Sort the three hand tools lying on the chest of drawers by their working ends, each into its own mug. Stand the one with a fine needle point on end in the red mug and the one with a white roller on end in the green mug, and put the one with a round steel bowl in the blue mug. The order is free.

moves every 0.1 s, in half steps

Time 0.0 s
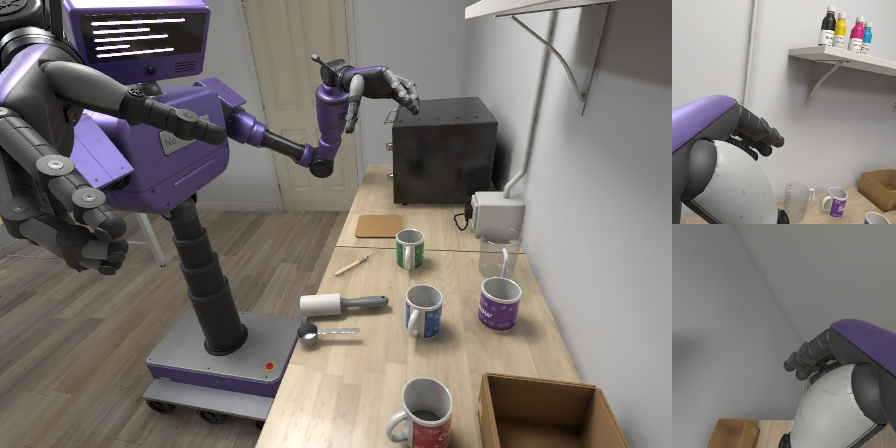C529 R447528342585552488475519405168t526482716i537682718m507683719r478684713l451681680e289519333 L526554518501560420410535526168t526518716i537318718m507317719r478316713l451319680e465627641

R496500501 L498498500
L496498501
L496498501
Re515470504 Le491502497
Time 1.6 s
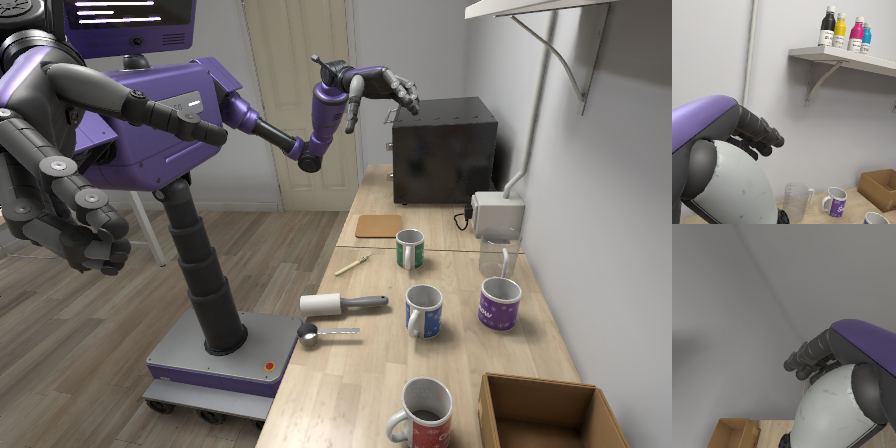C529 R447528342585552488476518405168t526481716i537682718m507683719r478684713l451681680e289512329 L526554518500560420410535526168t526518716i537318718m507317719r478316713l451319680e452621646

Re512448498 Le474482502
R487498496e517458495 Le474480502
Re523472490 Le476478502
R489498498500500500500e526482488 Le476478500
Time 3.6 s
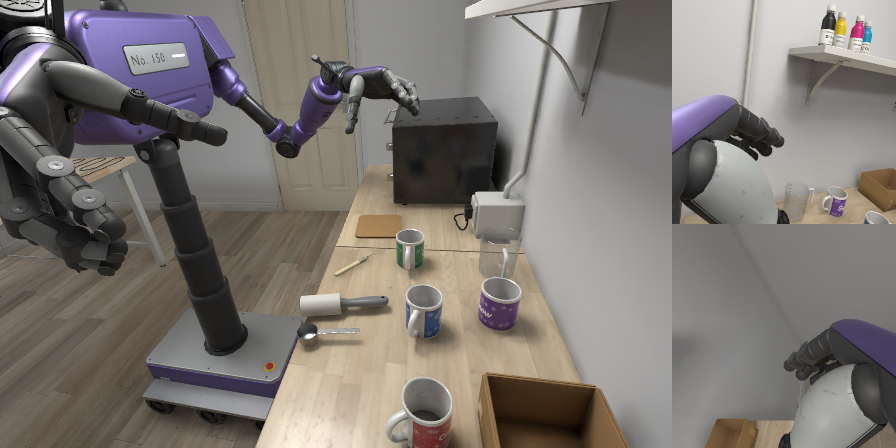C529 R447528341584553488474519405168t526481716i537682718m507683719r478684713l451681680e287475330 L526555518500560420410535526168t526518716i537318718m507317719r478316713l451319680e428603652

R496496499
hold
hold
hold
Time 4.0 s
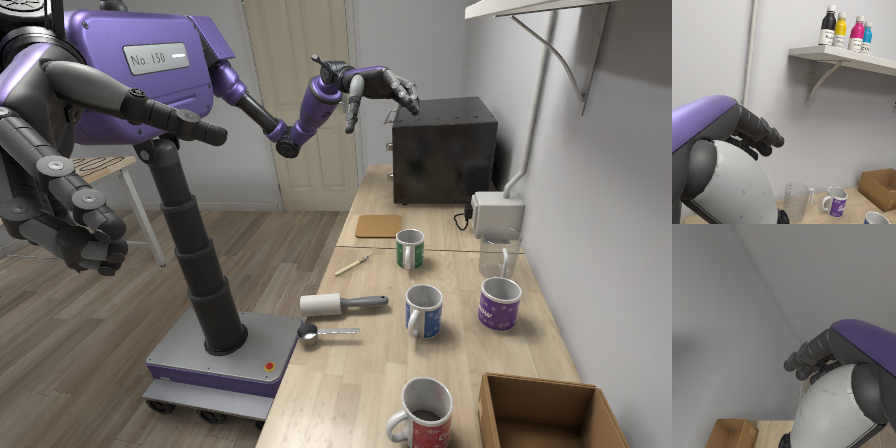C529 R447528341584553488475519405168t526481716i537682718m507683719r478684713l451681680e287475330 L526554518500560420410535526168t526518716i537318718m507317719r478316713l451319680e428603652

hold
Li502500500m501500500r500518502l500504502
Li503500500m502500500r501572489l503539511
Li504500500m503500500r503602448l510593492
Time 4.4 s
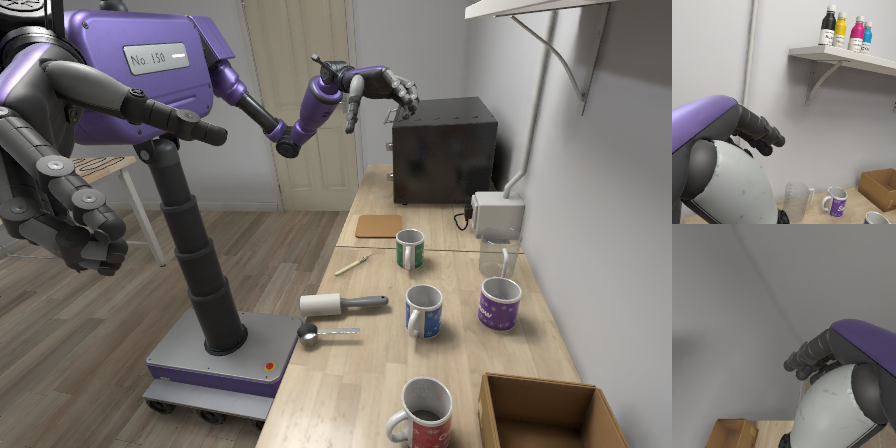C529 R447528341584553488475519405168t526481716i537682718m507683719r478684713l451681680e287475330 L526554518500560420410535526168t526518716i539318718m508317719r478370708l453347690e428603652

Lm503500500r504584408l513604443
Lr503536421l508563421
Lr501506460l502515440
Ll501499479
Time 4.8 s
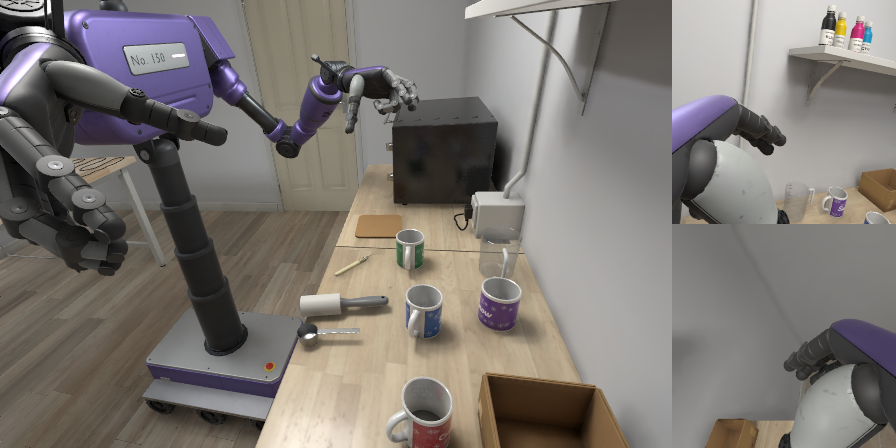C529 R447528341584553488475519405168t526481716i537682718m507683719r478684713l451681680e287475330 L526554518500560420410535526168t526519716i541318718m511317719r482430619l462434613e428603652

Lt500499500i500502501m500501500r501500497l501498491
L496480499502504498500t500491502i500512501m500509500
L491452497507510495500t500486502i500514501m500512500
L474448492511518490500t500486501i500511500m500512500
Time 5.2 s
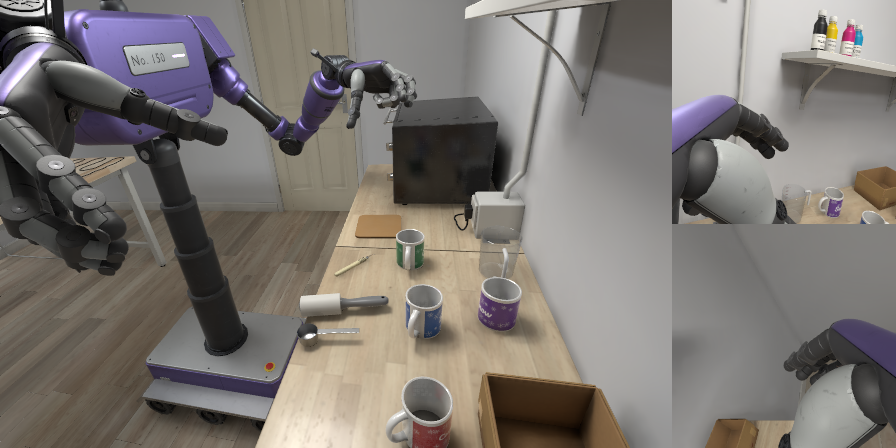C529 R447528341584553488475519405168t526481716i537682718m507683719r478684713l451681680e287475330 L525549518498562422412537531153t526509718i541331720m511327719r483430616l463432605e432600653

L453468483512524486500t500492500i500510499m500512500
L431506474510526484500i500511500m500512500
L423536472506524485500i501511500m500512500
L418562470502520486500t500497498i500512500m500512500
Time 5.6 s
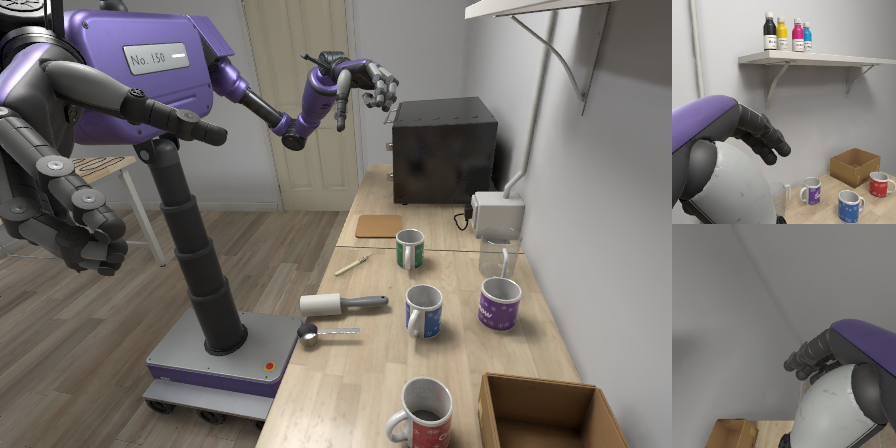C529 R447528341584553488475519405168t526481716i537682718m507683719r478684713l451681680e287475330 L511552513493569428424543549132t526503718i542345720m511343719r483430616l463432605e436595657

L421570472500518488500t500490500i500511500m500512500
L424574469500518490500t500488500i500512500m500512500
L430574465503518491500t500489500i500512500m500512500
L436576455507520491500t500490500i500512500m500512500e479514483
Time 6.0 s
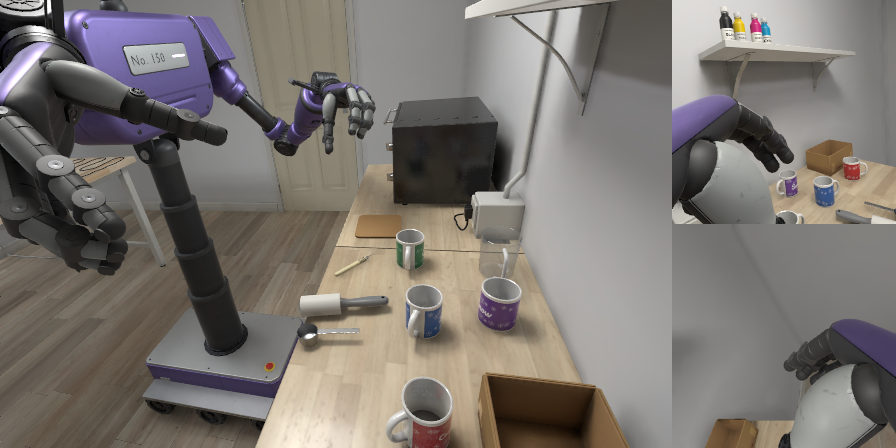C529 R447528341584553488474519405168t526481716i537682718m507683719r478684713l451681680e287476330 L496568506490571430435548558102t526489718i541361719m511359719r483430616l463432605e425602660

L443572446509520491500t500489500i500512500m500512500
L453568435511520490500t500489500i500505500m500510500
L462568425513520490500t500489500i500504500m500505500
L474560415515518490500t500489500i500502500m500503500
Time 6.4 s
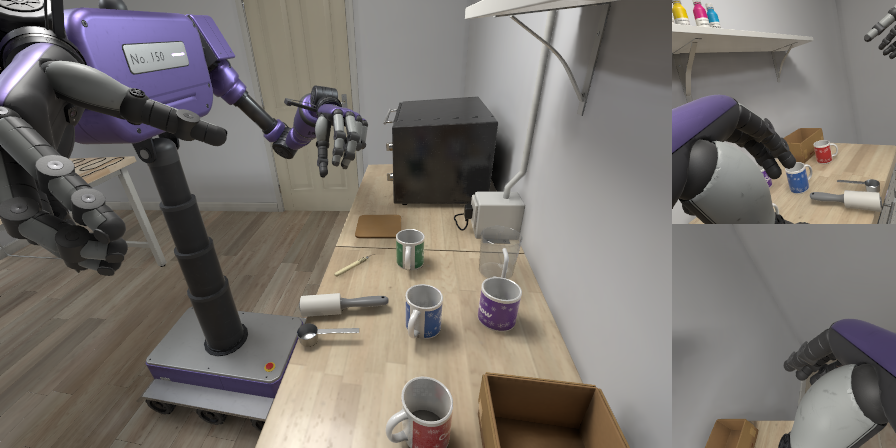C529 R447528341584553488474519405168t526481716i537682718m507683719r478684713l451681680e287475330 L487584491486577438449548571079t526475718i541370720m511370719r483430616l463432605e425604653

L484556411517518489500t500489500
L491548406517516489500t500498500i500503500m500503500r500500499l500500499
L499544403517514489500t500492499i500506499m500505499r500499496l500499496
L505540402516512487500t500498500i500501500m500501500r500499500l501500500
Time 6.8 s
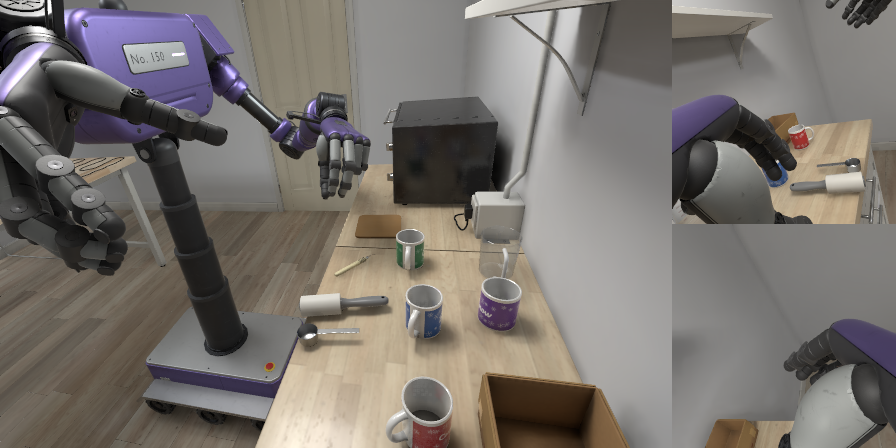C529 R447528341584553488474519405168t526481716i537682718m507683719r478684713l451681680e287475330 L486596472484586452462540583065t526466717i541375719m511374719r483430613l462431602e437599637

L510536399516512487500t500497500i500497500m500498500r500500502
L514532399518512487500
L518528398518510487500i500498500
L520528398516508487500
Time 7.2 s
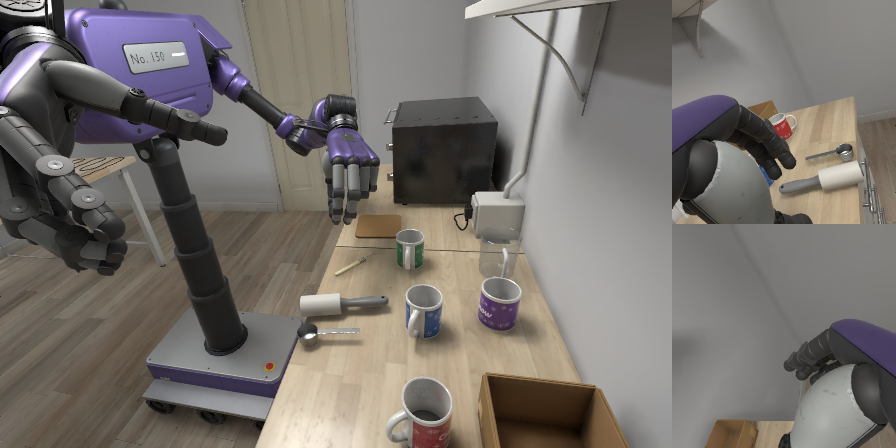C529 R447528341584553487474519405168t526481716i537682718m507683719r478684713l451681680e287475330 L489603454485593465473530592068t526465718i541371719m511371719r483430616l463432604e449590614

L520528398516508487500
L520528400514508486500
L517528404514508486500e523434389
L514532409514508486500e533412402
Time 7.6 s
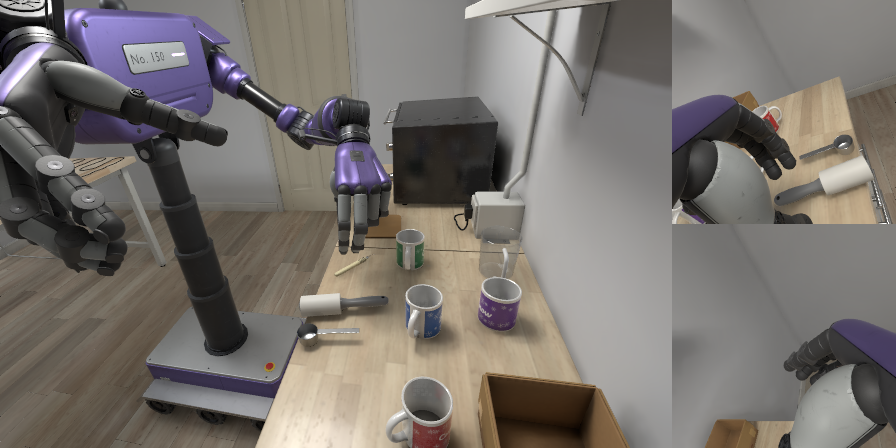C529 R447528341584553487474519405168t526481716i537682718m507683719r478684713l451681680e287475330 L494612431488598483486515598068t526465718i541371719m511371719r483430616l463432605e456575589

L516536410512508484500e536394405
L517540418512508484500e521394403
L515546431510508484500e503408404
L511550444508508485500e485426405
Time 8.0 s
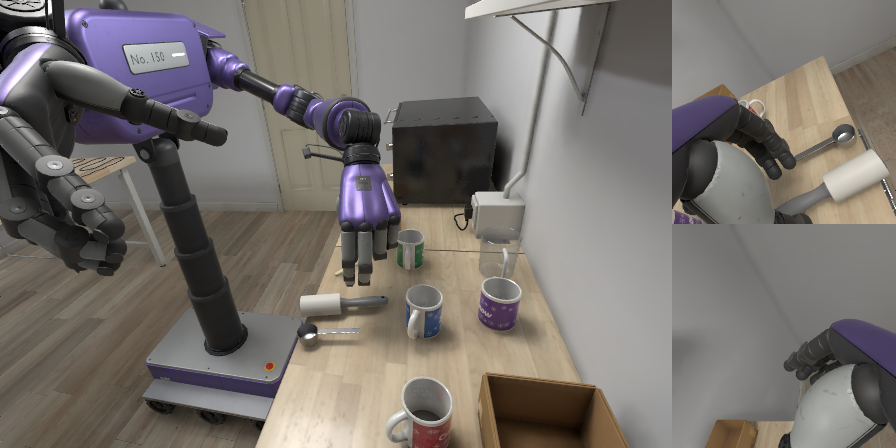C529 R447528341584553487474519405168t526481716i537682718m507683719r478684713l451681680e287475330 L498623415494600498497502600068t526465718i541371719m511371719r483430616l463432605e461551566

L508550464504506485500e480448424
L503546481500506488500e479468447
L501528496496502490500e487488472
L500508502
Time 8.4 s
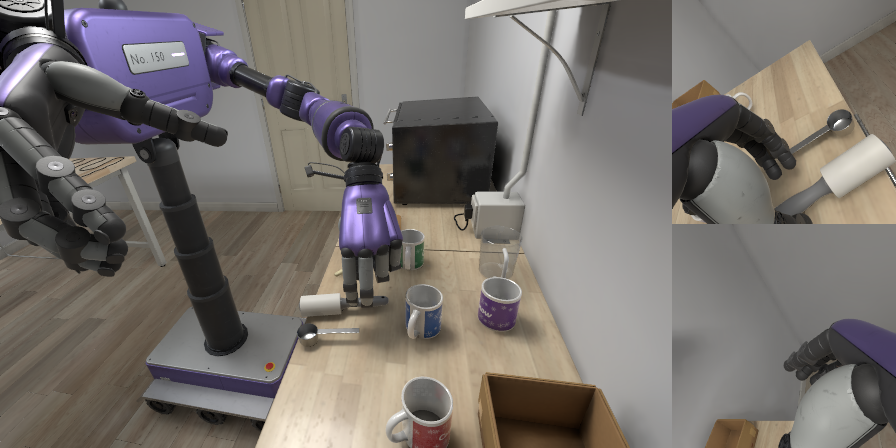C529 R447528341584553488474519405168t526481716i537682718m507683719r478684713l451681680e287475330 L499632411499600502502498600068t526465718i541371719m511371719r483430616l463432605e458542554

hold
R494496501500498500500
hold
hold
